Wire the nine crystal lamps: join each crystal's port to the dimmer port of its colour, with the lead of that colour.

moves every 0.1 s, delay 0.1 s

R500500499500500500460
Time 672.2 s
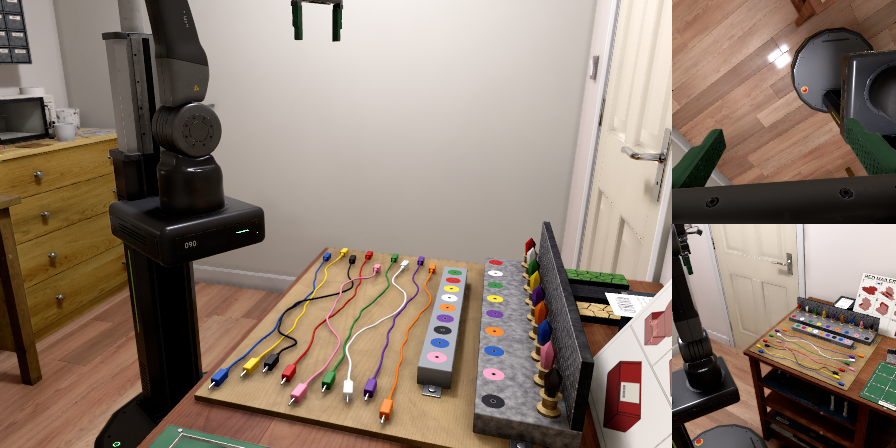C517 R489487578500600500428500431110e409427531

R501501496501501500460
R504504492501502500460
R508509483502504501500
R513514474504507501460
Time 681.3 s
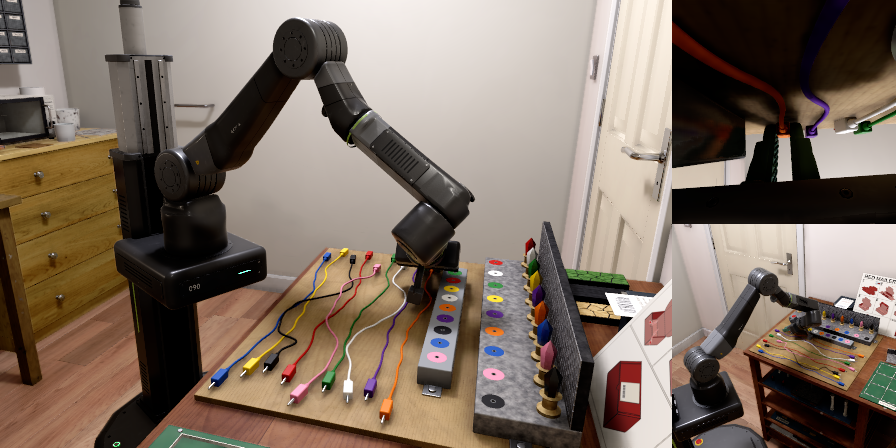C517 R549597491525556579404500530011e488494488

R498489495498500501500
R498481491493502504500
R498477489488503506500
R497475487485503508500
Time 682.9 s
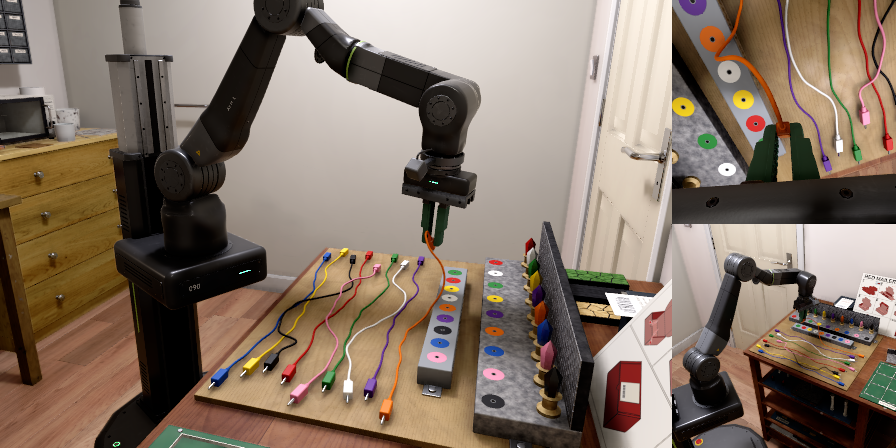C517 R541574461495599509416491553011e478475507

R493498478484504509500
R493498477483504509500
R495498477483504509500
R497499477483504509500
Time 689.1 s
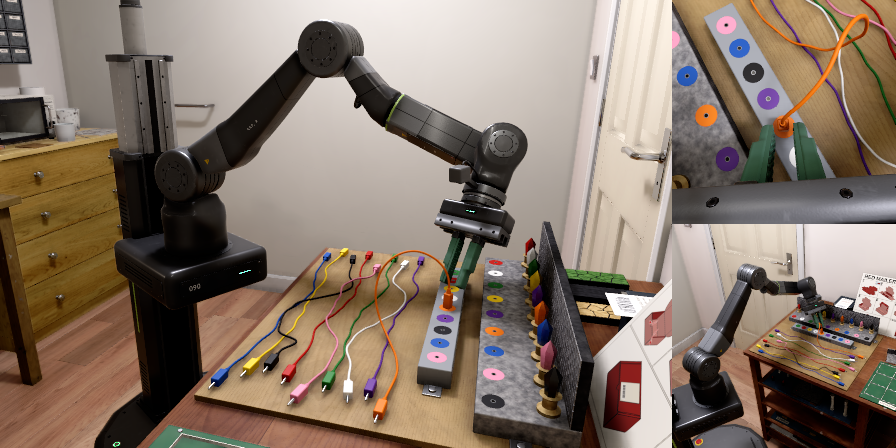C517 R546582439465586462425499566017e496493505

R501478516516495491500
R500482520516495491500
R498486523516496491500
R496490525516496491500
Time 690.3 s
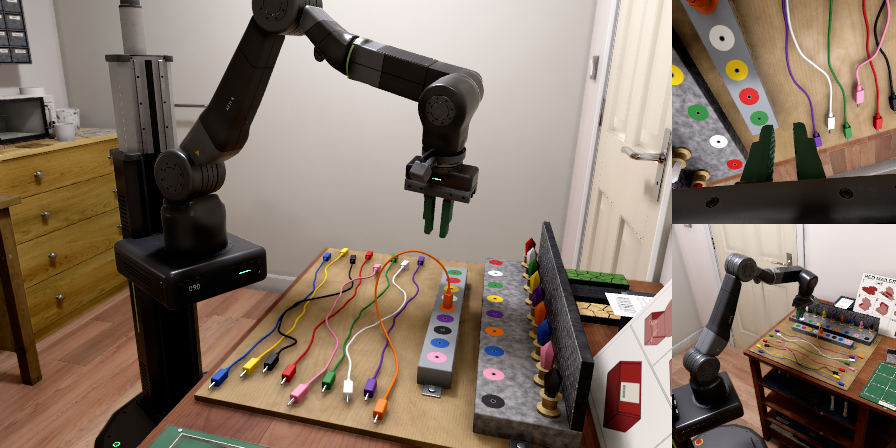C517 R544572469504596527411490545017e477474506

R495508526516496491500
R496510524516496491500
R497513523516495492500
R497516521516495492500
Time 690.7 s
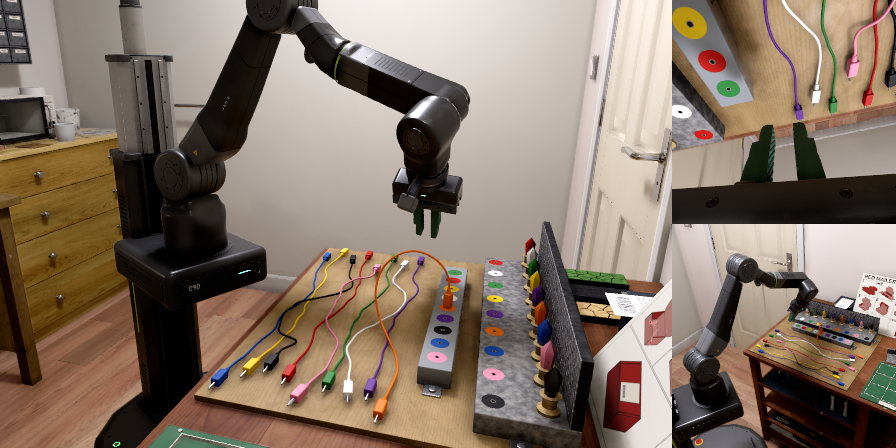C517 R543576480514585550408493538017e475474503

R497518520516496492500
R498519518516496491500
R498519516515496492500
R499518513513497493500
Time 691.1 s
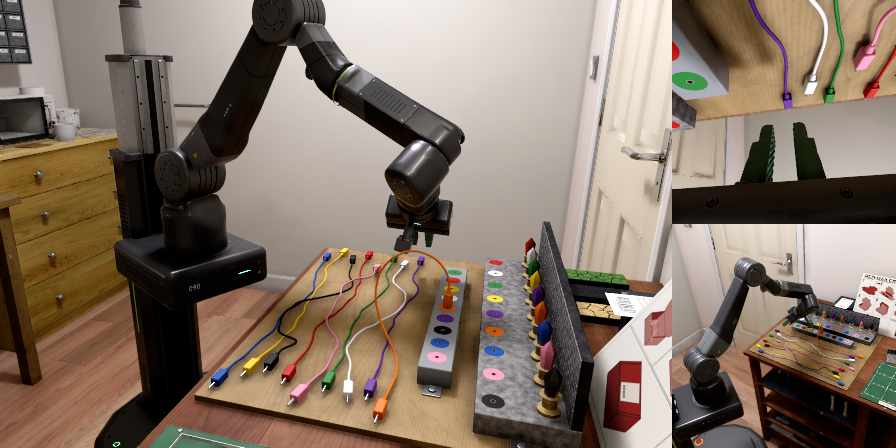C517 R542584489519569570405497530017e479481496

R499514510509498495500
R499510506505499497500
R499504504
hold
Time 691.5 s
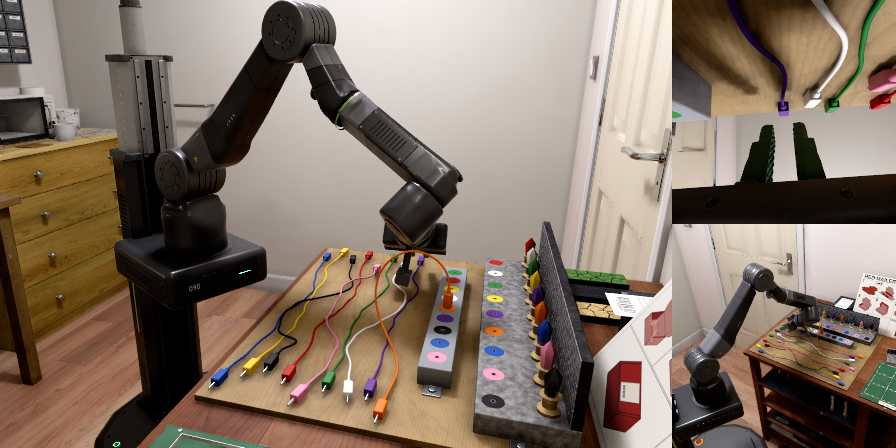C517 R542590493522556580404500526017e484487491

R499499500
hold
hold
hold
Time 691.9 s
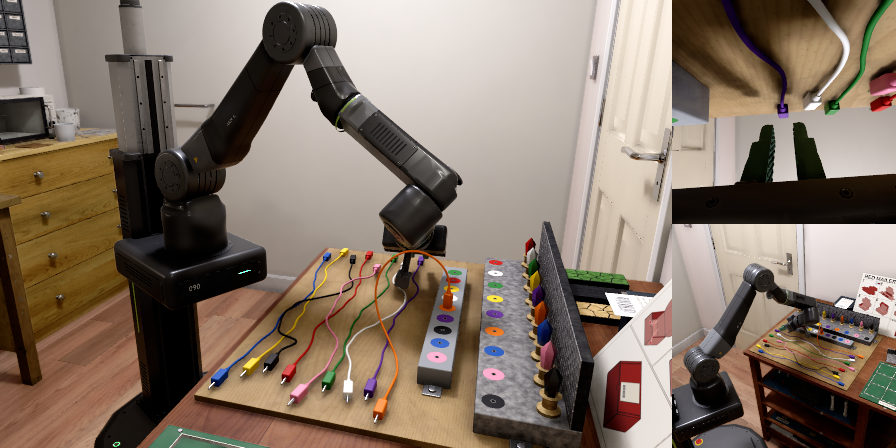C517 R542591493522556580404500526017e484487491

R500501503
R501503505
R502506509500501500500
R502509513500502500500
R503510515500502500500
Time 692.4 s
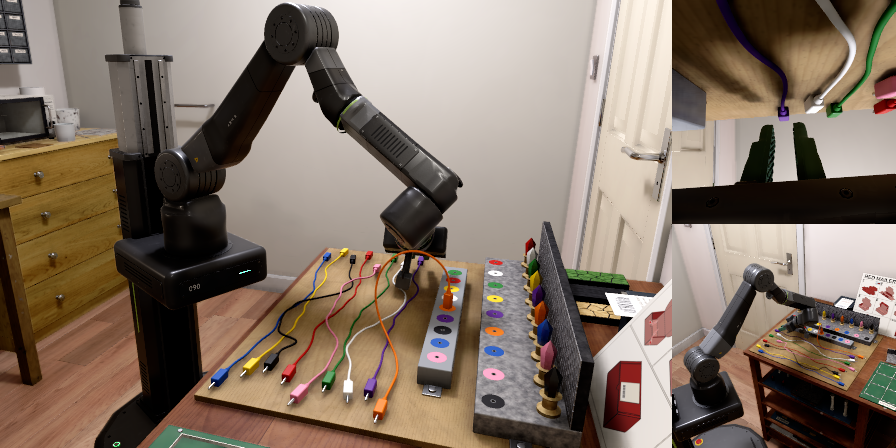C517 R543592495522556580404500527017e485488491

R503510515500502500500
R502507511
R501504506
R500502503
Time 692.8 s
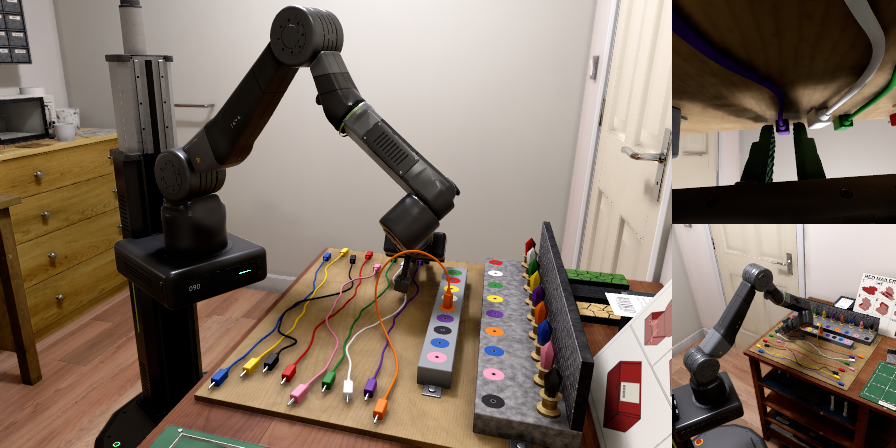C517 R544596501524556579404500529017e487489493

hold
R499500500500500500483
hold
hold
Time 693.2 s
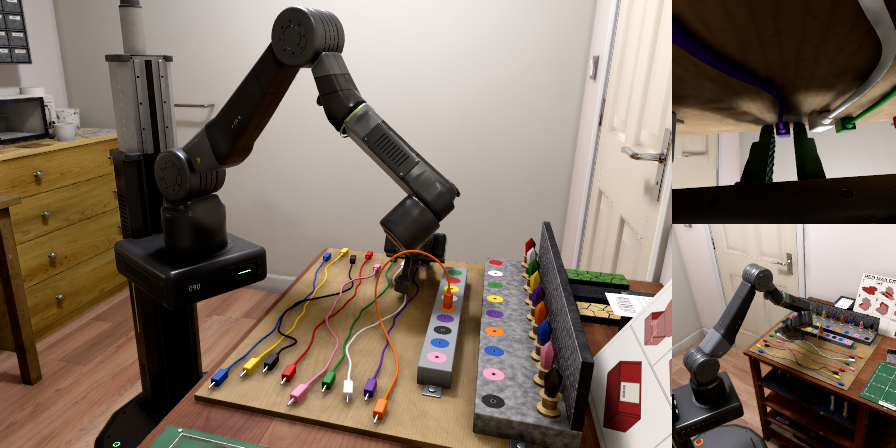C517 R544597502524556579404500529017e487489493

hold
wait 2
R499494498
R499487494498500501500
R498477488493502503500
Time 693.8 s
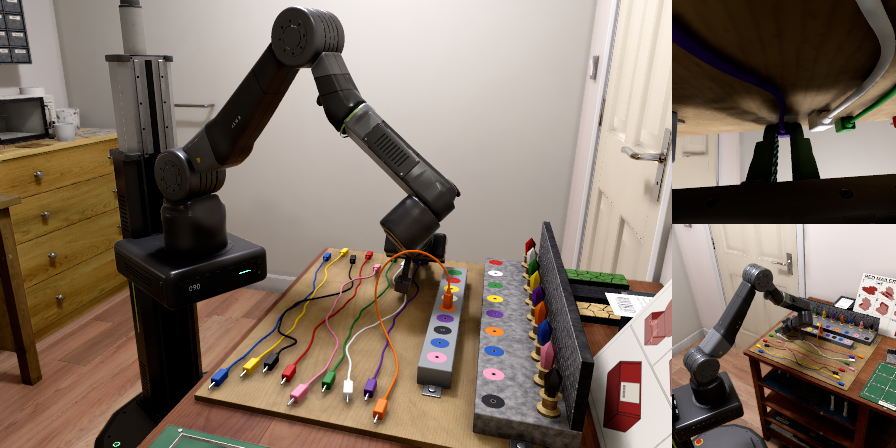C517 R544596501524556579404500529011e487489493

R497469483488503506500
R495466478485504508500
R494468473484504509500
R492471469484504510500
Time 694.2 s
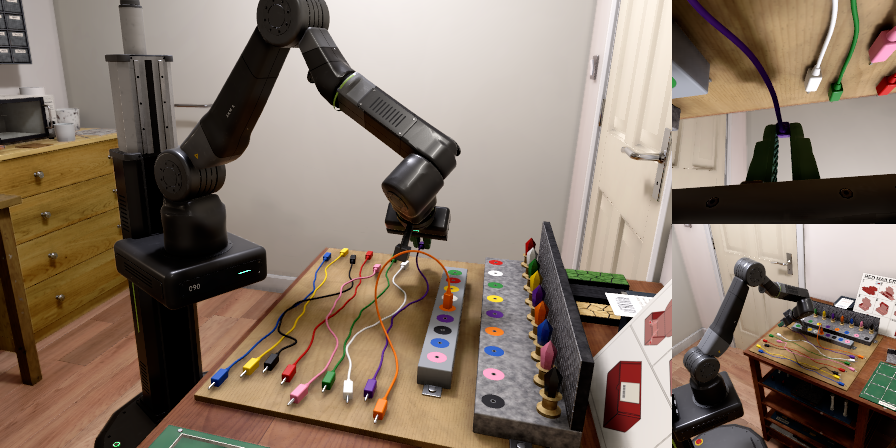C517 R543585494522570568406497533011e479479499

R491476466483504510500
R490481465483504509500
R489485464484504509500
R488488463484504509500
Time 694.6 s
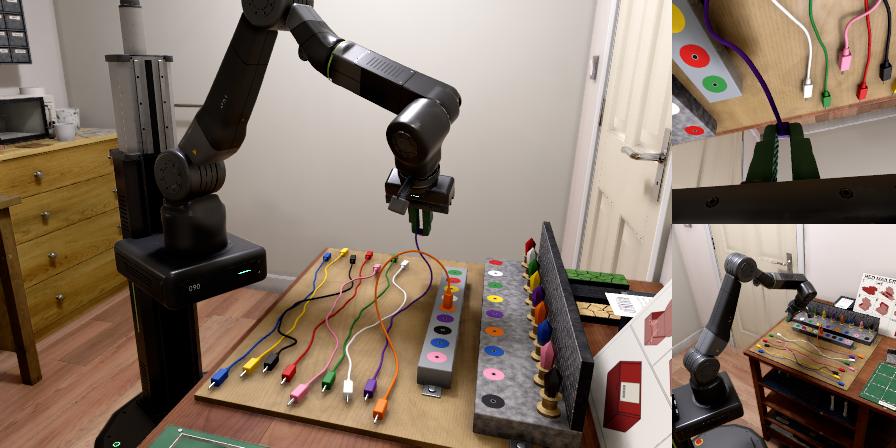C517 R540574479514587548409493541011e473472504

R488489463483504509500
R488490463483504509500
R489491464483504510500
R489491464483504510500
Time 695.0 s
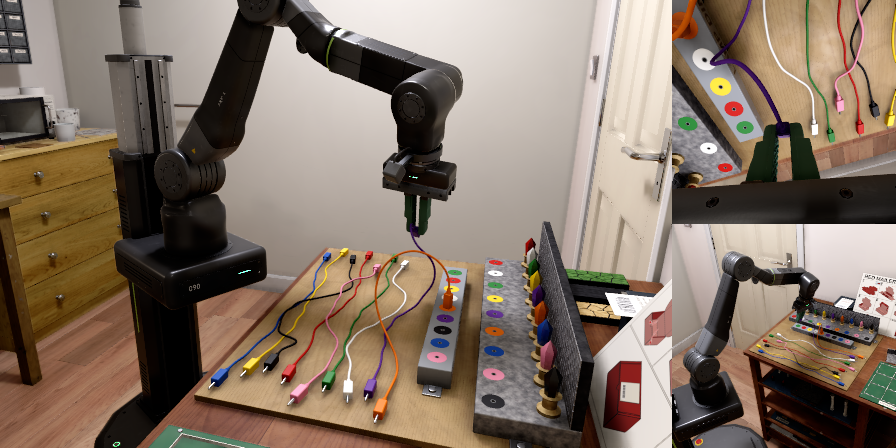C517 R535569463504597525413491548011e471471505

R489491464483504509500
R489491464483504509500
R492492464483504510500
R498493464483504510500
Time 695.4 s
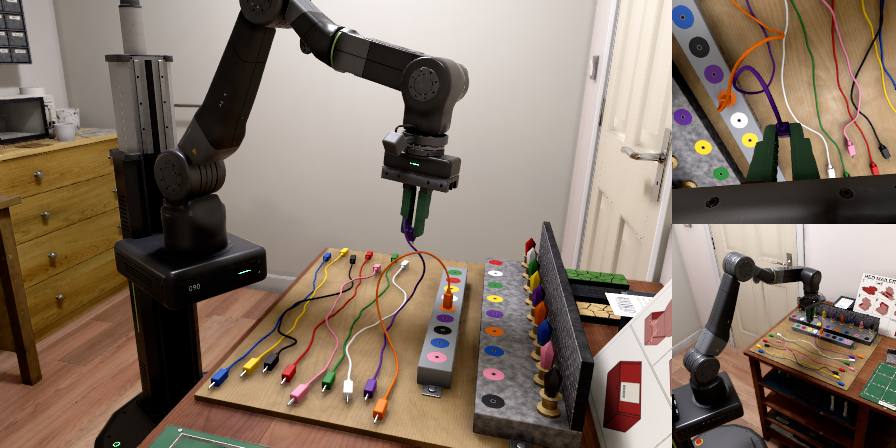C517 R530565447490600500418492556011e472472505

R505495464484504509500
R517500470484504509500
R527506478483504510500
R527519487483503510500
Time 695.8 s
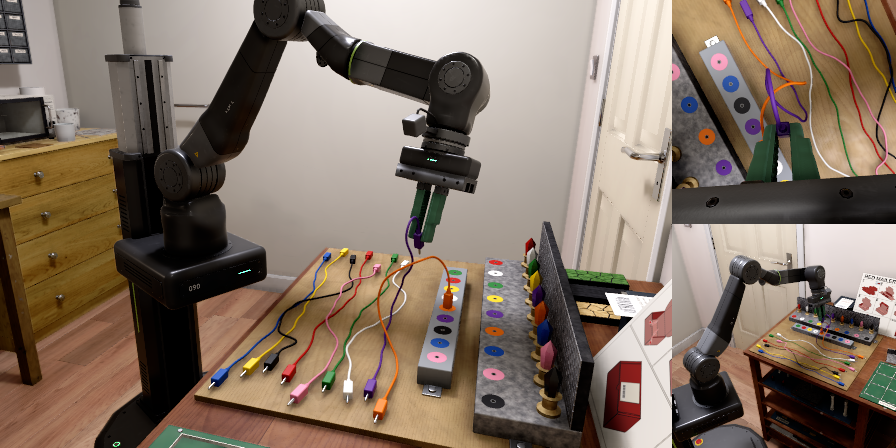C517 R533563432476594478422495563011e481479501

R519530493484503509500
R509538498489502505500
R502540501494501502500
R499531500
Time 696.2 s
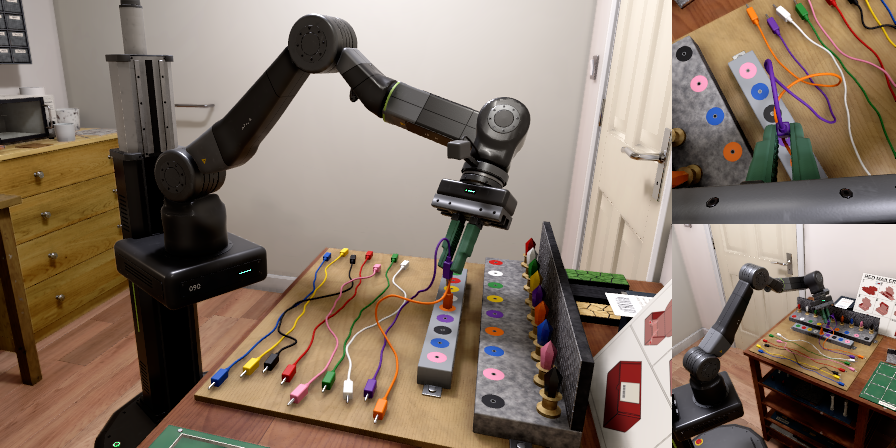C517 R542575428462583459426499567011e494492501

R499519500500500500500
R498509501
hold
hold
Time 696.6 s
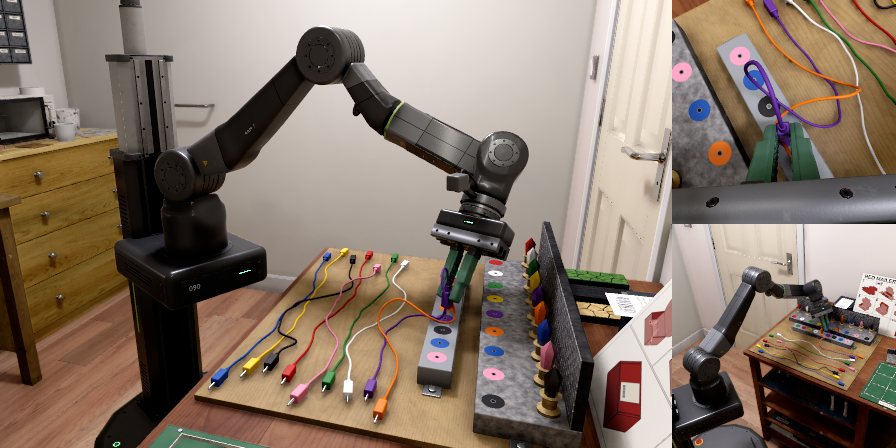C517 R542585428462582458426500568011e497496500

R499499500
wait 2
R499500501
R499501501
R499503501
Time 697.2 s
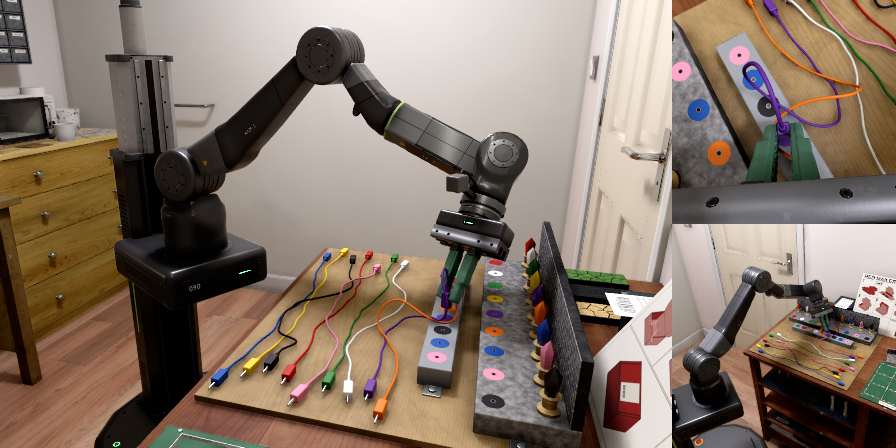C517 R542585428462582458426500568011e497496500

R499504500
R499506500
R499507500
R499506501
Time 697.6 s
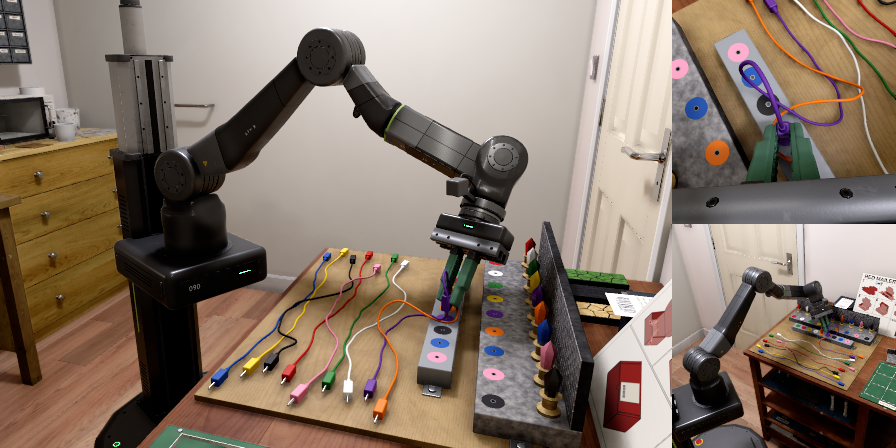C517 R542586428462582458426500567011e498497499

hold
hold
hold
hold
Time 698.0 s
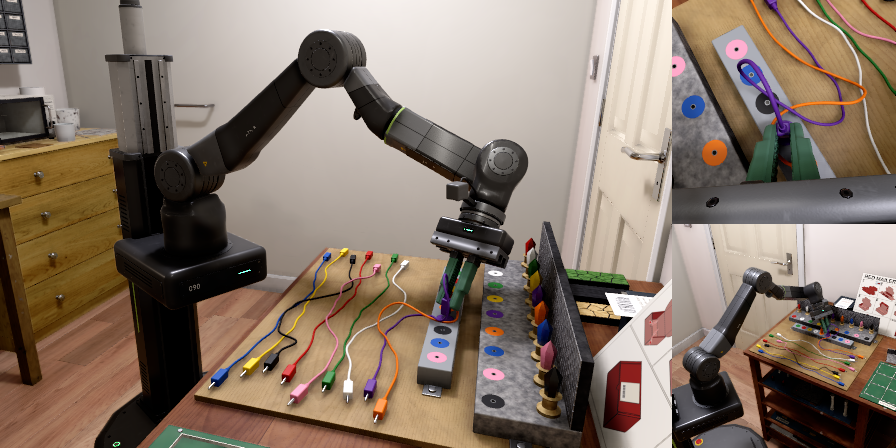C517 R542588428462582458426500568011e498498499

R499505500
R499508500
R499510501500500499500
R499512501501500499500
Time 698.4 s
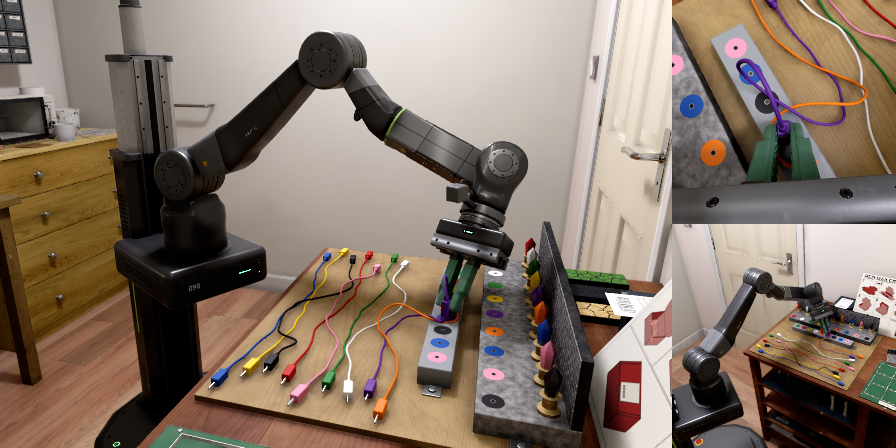C517 R542588428462582459426500568011e498498499

R499511501501500499500
R499511501
hold
hold
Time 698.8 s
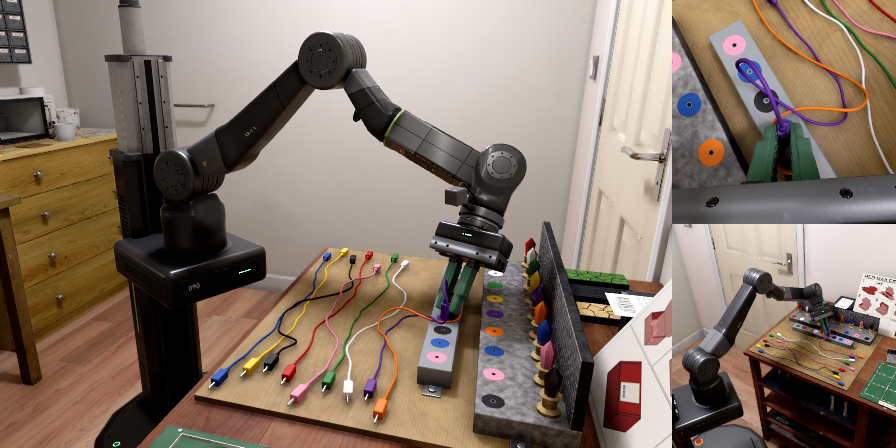C517 R542589428462583459426500567011e498499499

R499505501500500500500
R499500500
R499499500499501500500
hold
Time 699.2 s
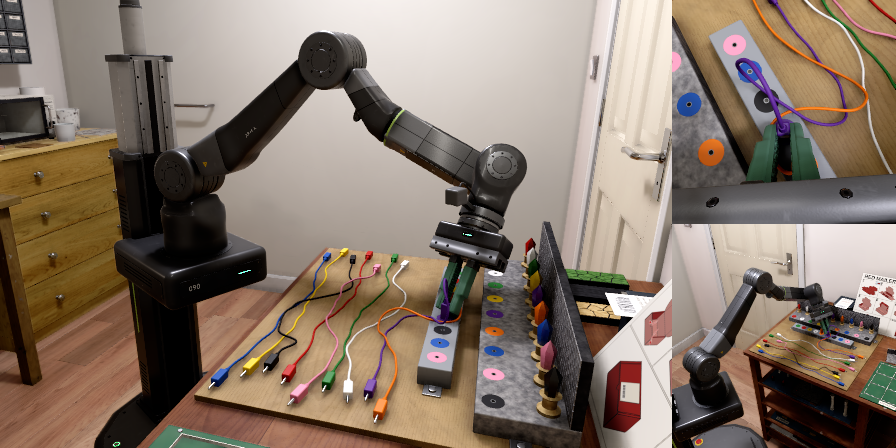C517 R542589428462583459426499567011e498498499

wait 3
R499499501499500501510
R499499501499500501506
hold
hold
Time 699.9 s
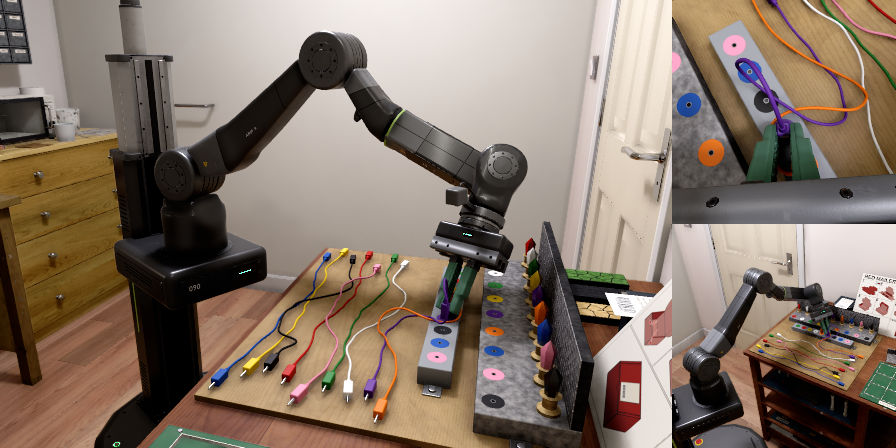C517 R542589428462583459426499567011e498498499

hold
hold
hold
hold
R501491502
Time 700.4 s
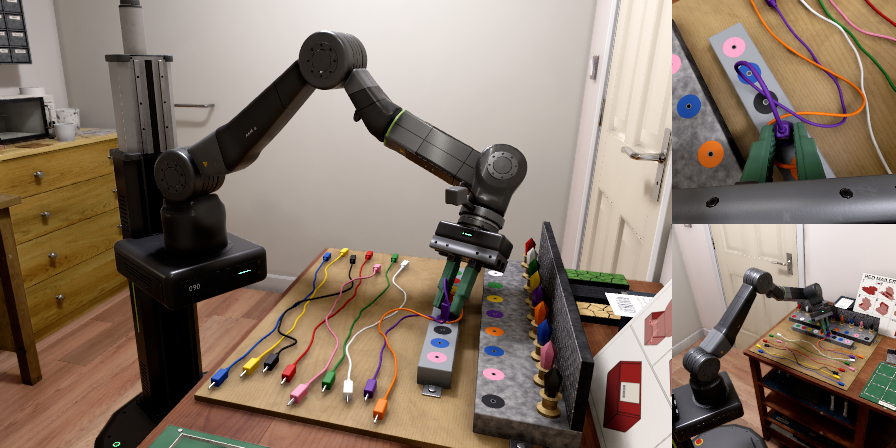C517 R542589428461582458426500567017e498498499

R503481504
R505470506501497501500
R505462506503493503500
R505458506505489505500
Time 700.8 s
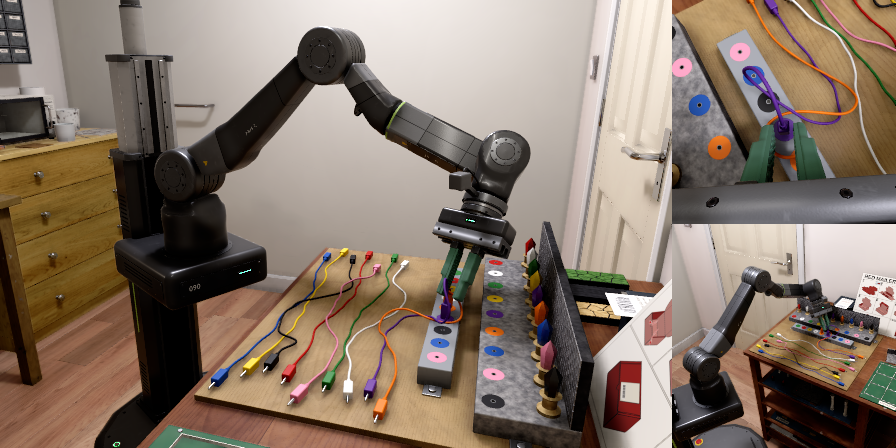C517 R544582429462582458425499566017e497496501

R504461506507486507500
R503469505507485508500
R501479504508483509500
R500489502510478512500
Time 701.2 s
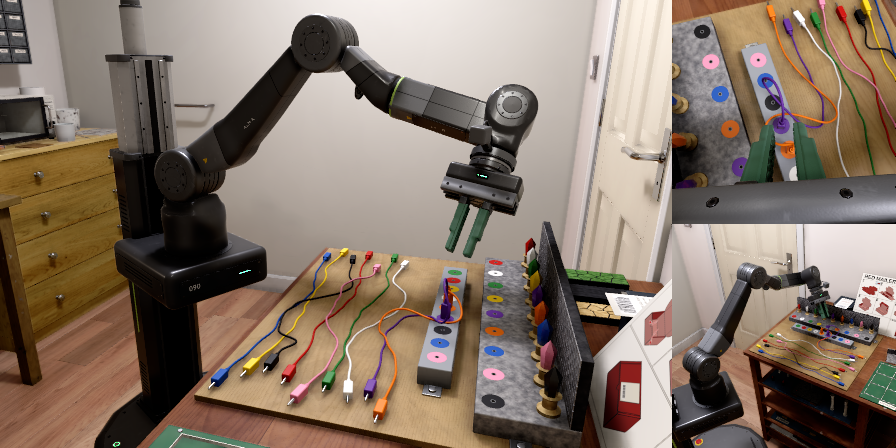C517 R546566432462582458414486549017e494491504

R500495500513471515500
R499499500517464518500
R498500500519459521500
R498500500520457522500
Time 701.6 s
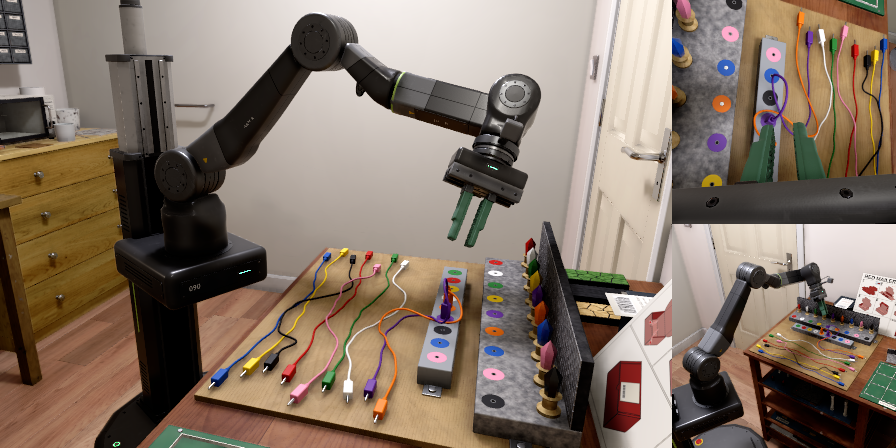C517 R546563432462582458408460505017e494490504

R499499501520457522500
R499499500520457522500
R499499500521456522500
R499499500521456522500
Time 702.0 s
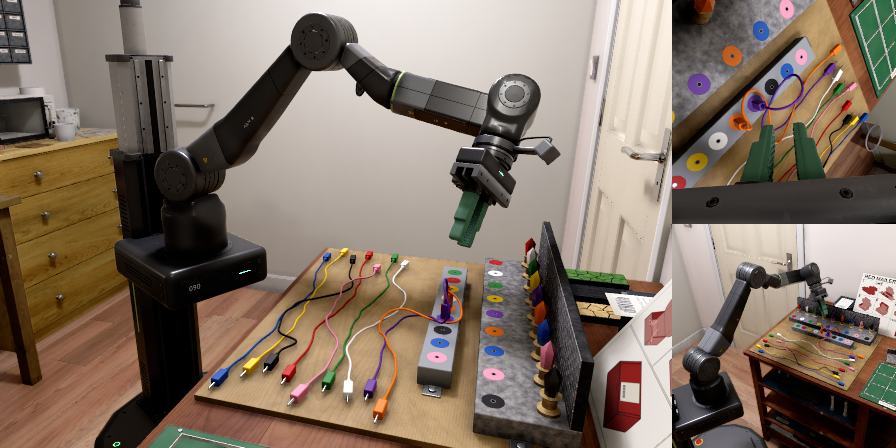C517 R546563432462582458445443439017e494490504

R498499500520456522500
R498499500520456522500
R499499500520457522500
R499499500517462520500
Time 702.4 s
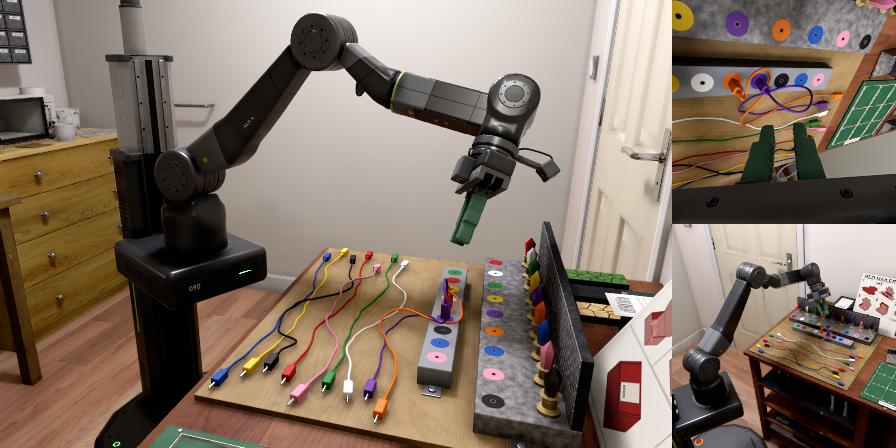C517 R546563432462583459515461409017e494490504

R497500500514467517500
R490501495507474512500
R481502488500479507500
R470504480497482504500
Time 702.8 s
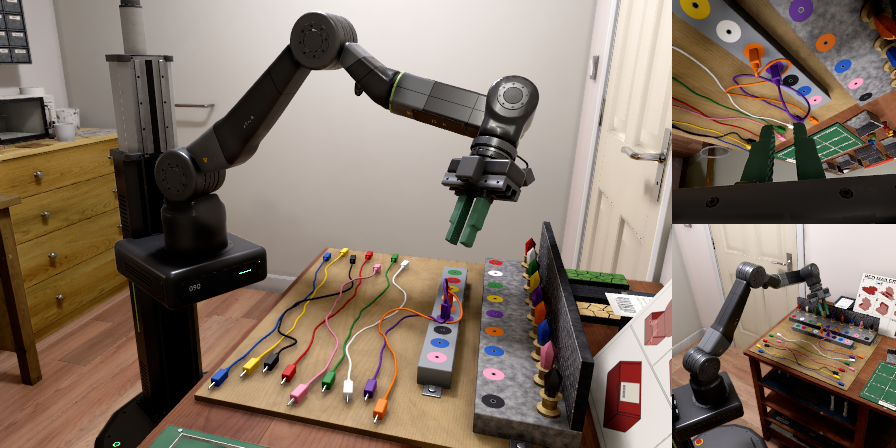C517 R545564431462581456565489424017e493489504

R462505474497482504500
R459506472497482504500
R459507473497482504500
R459509473496482504500
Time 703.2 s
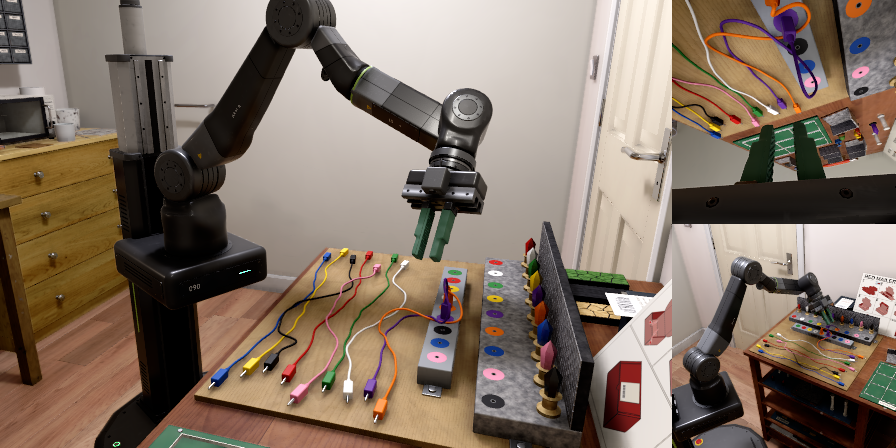C517 R530566421471577443584492446017e482479503

R461513472496482504500
R465521473497482504500
R470528474497482504500
R477534477496483504500
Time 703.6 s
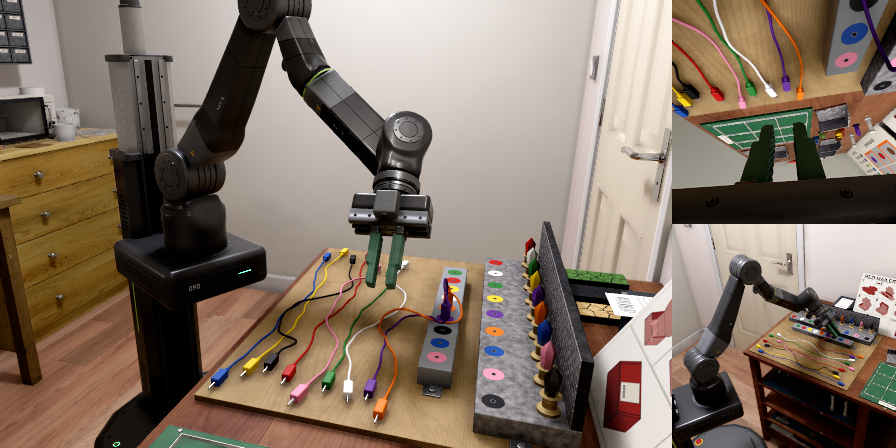C517 R513573409483572433596495471017e472474497

R482538480497485503500
R488533486498489502500
R493522491499492501500
R498510497
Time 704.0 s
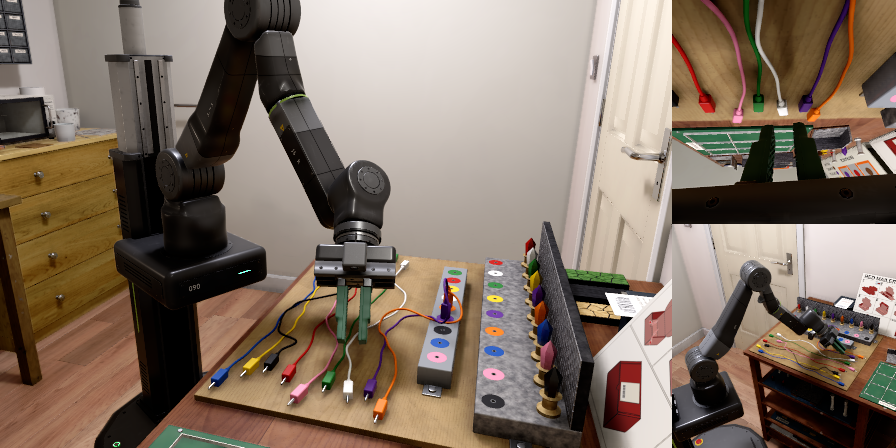C517 R505588400495569428600500492017e468479485

R499503500499499500500
hold
R499499500500500500500
hold
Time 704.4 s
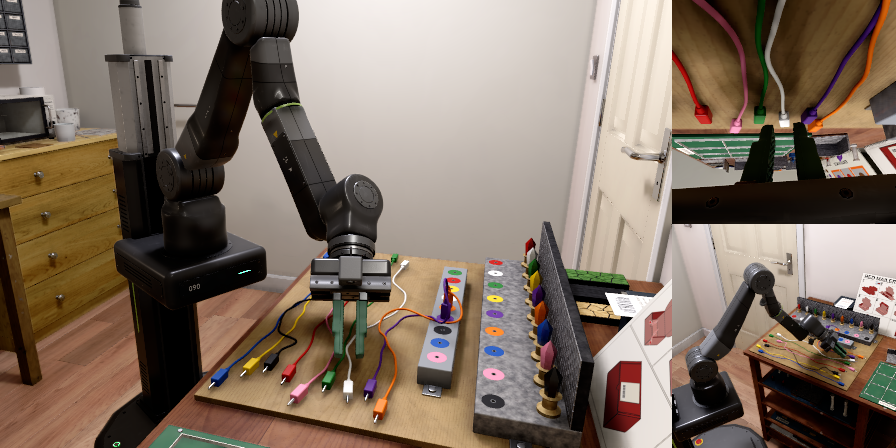C517 R505591399497568427600500496017e468480483

hold
R500499501500500500504
hold
hold
hold
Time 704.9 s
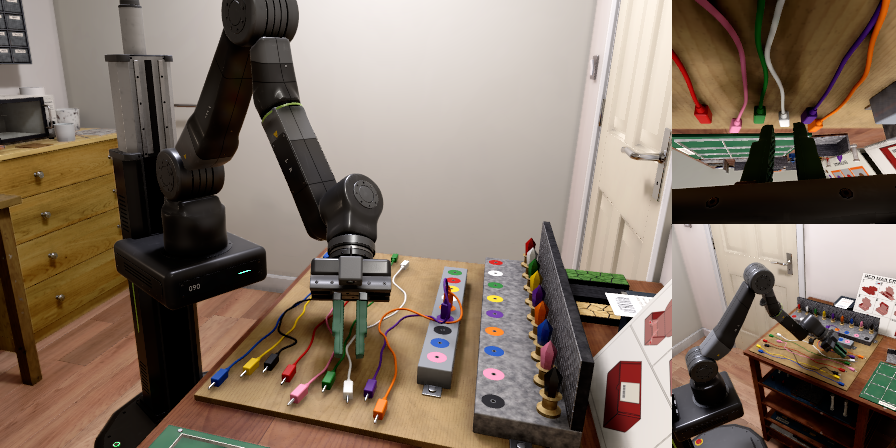C517 R505591399497568427600500496017e468480483

R499499500
hold
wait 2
R500500499498501500500
R500501496496503500500
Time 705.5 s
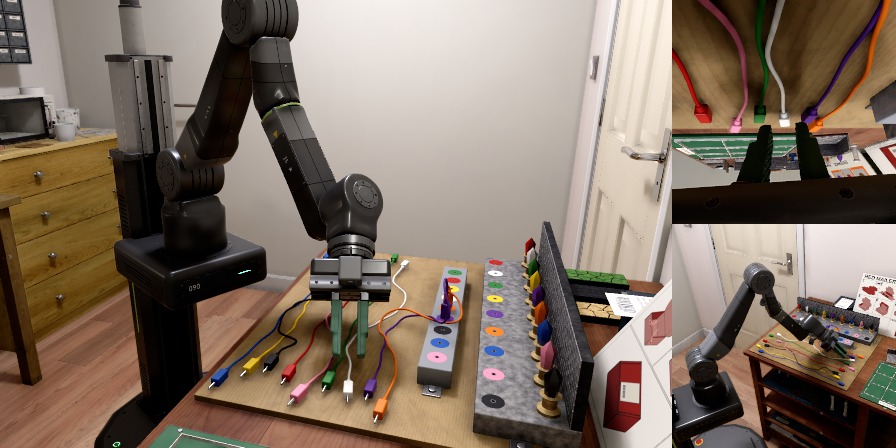C517 R505591399497568427600500496021e468480483

R500502491494505501500
R500504489492507501500
R500507490492508501500
R500509493492507501500
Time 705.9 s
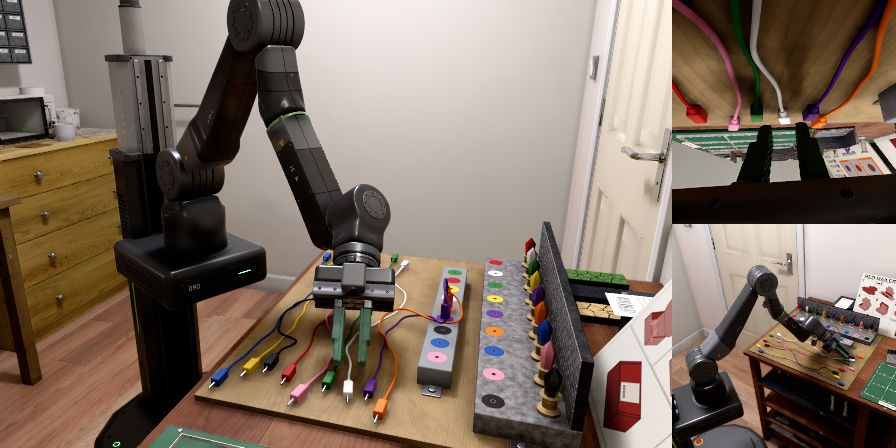C517 R505592395491562422599501489021e471484480

R499508493495504500500
R498507492
R497504492
R498502493
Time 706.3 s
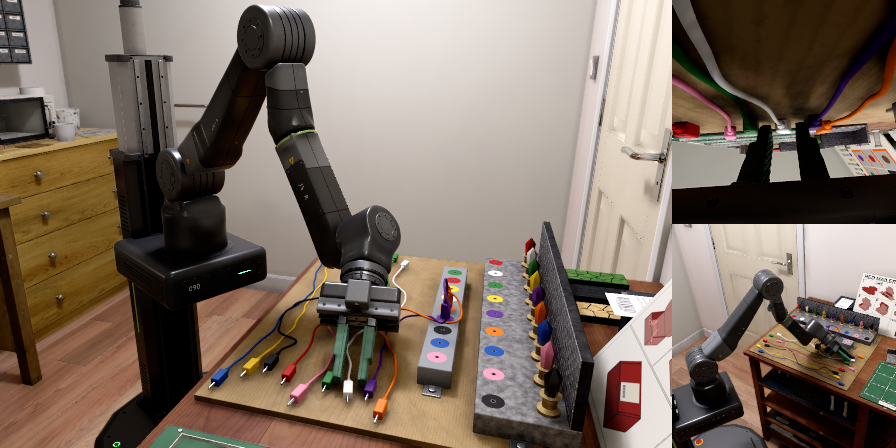C517 R505596392485556419598500482021e475490477

hold
hold
R500499501500500500479
hold
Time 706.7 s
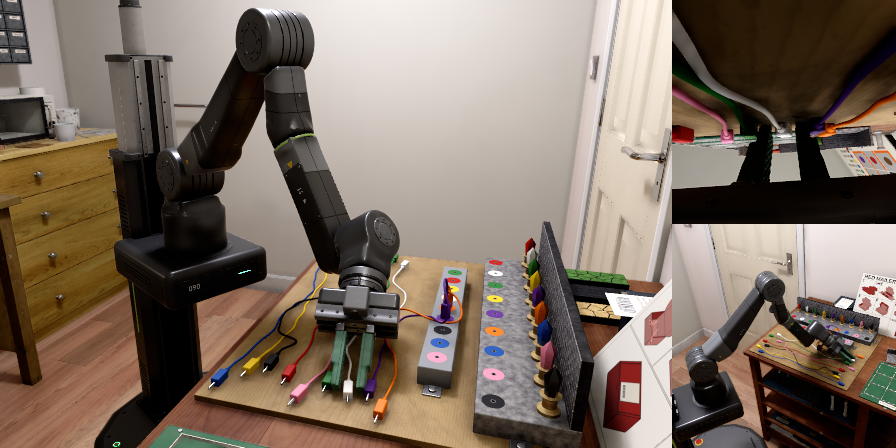C517 R504597390485556419598500482021e475491475

hold
hold
hold
hold
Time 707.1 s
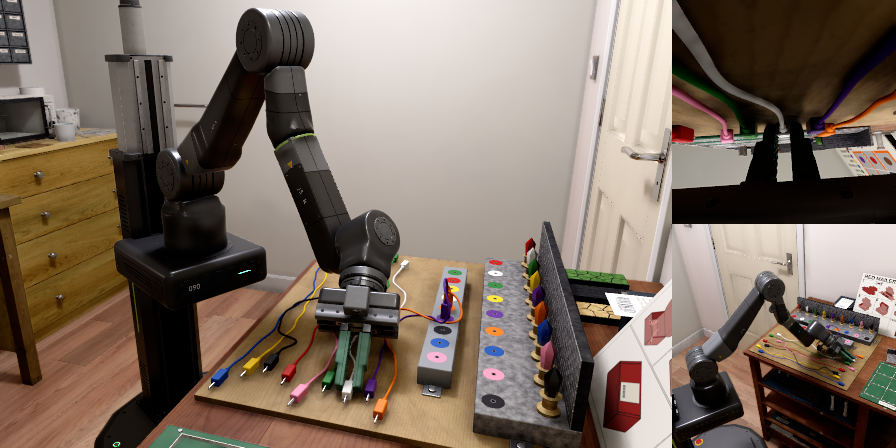C517 R504597390485556419598500482011e475491476

hold
hold
R501494503
R503487506502500500500
R506477510507499500500
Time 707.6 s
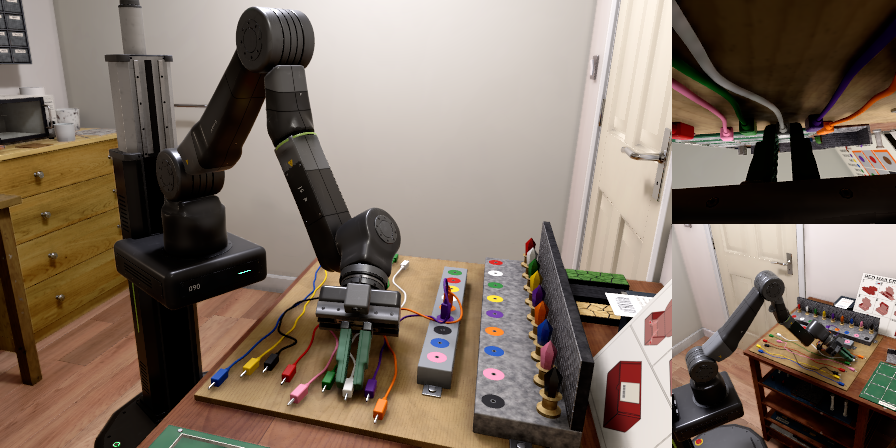C517 R505596390485557419598500482011e475491476

R508469515513499499500
R509466521517499499500
R511467526518498499500
R512471530519498499500
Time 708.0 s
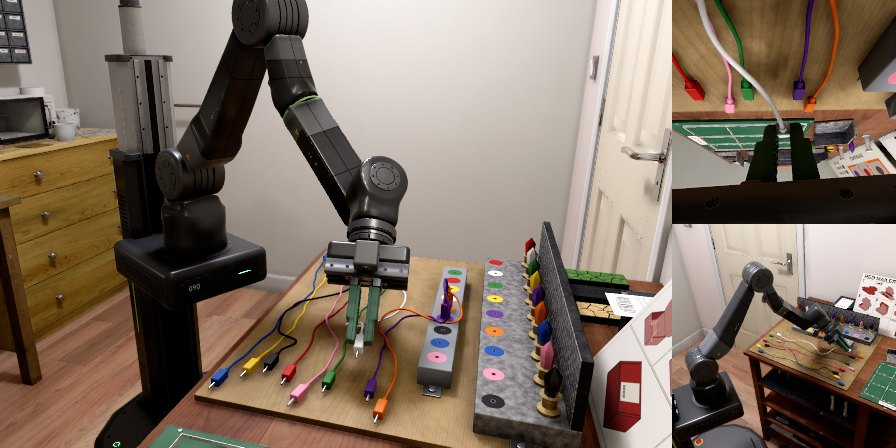C517 R509583397488572432599502485011e472481486

R512476533519499499500
R511482536519499499500
R510486537520498499500
R510487537520498498500
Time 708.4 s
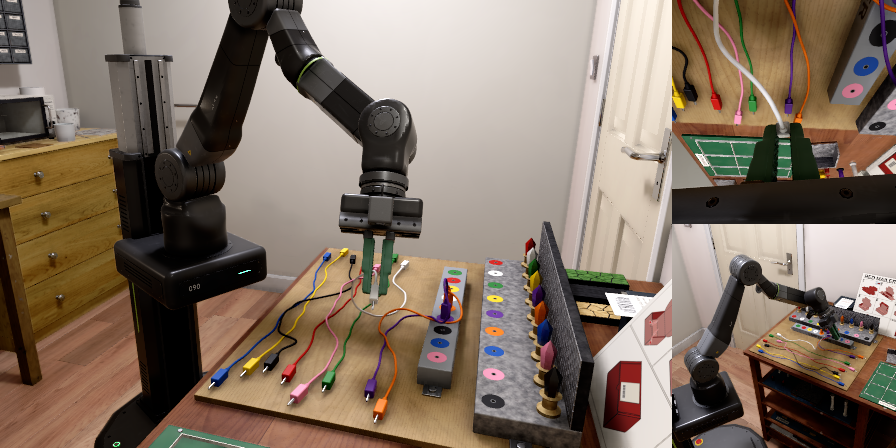C517 R514573412491588454599504488011e469473496

R510488537520499498500
R510489538520498499500
R509490538519498499500
R509490537519498499500
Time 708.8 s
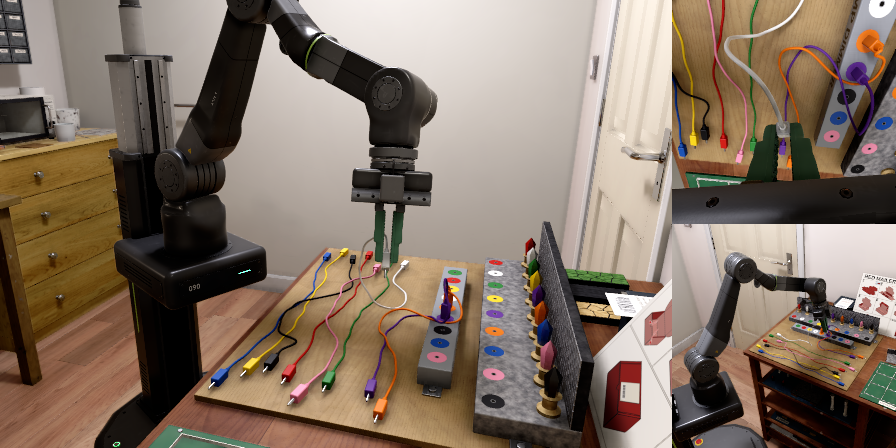C517 R519568428495598481600504493011e467470500

R509490536520499499500
R513491534520499499500
R518492530519499499500
R525495522519498500500
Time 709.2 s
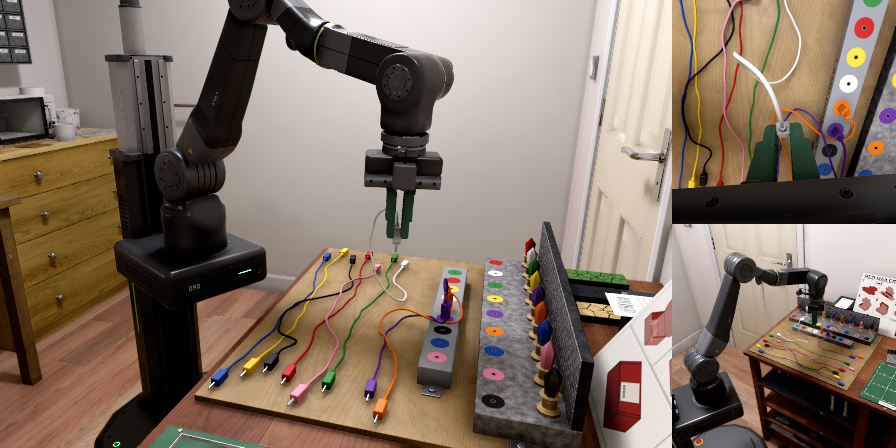C517 R525564443497600509600503497011e467470501

R532499513520498500500
R537503503520499499500
R537508495519499498500
R528519492519499498500
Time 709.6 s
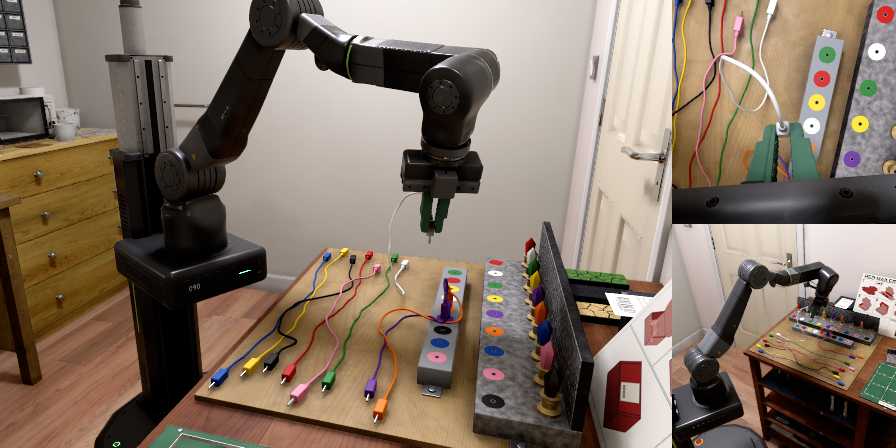C517 R540563448498593537600502500011e478481493

R518531493518499499500
R508538496512499499500
R501539499506500500500
R498530500
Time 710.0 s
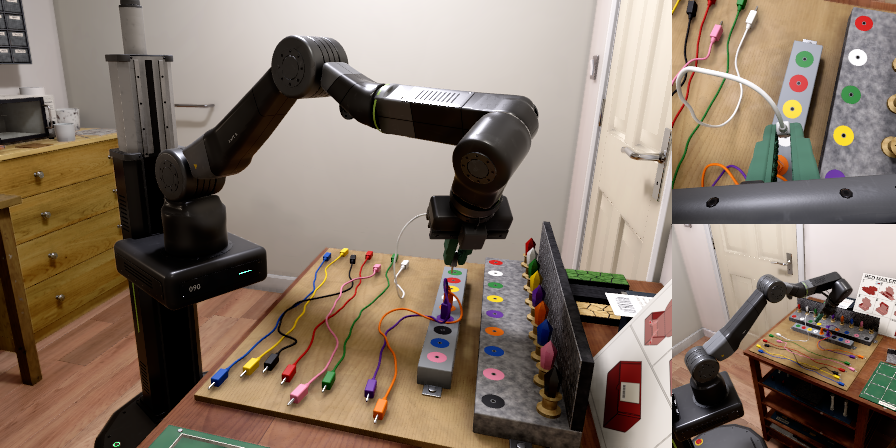C517 R548577445498583556600500503011e488501480

R499519500500500500500
R499508500
R499502501
hold
